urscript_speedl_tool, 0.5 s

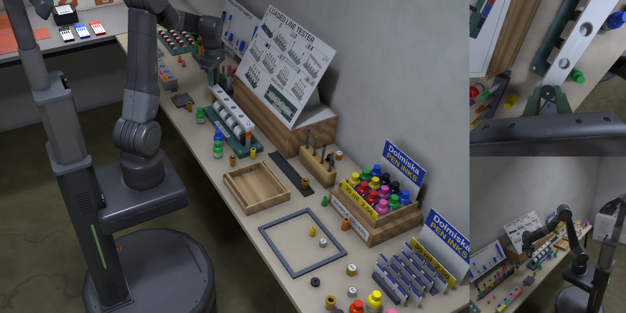R -89 941 1542, 0 100 0, -48 0 -88, 25. Base. Camera 1088, 0 65 76, 100 1 0

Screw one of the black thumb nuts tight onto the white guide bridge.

speedl(in_tool([0.000, 0.000, -0.001, 0.00, 0.00, 0.01]), a=5)
rq_move(170)
set_base([0.000, 0.000, 0.000])
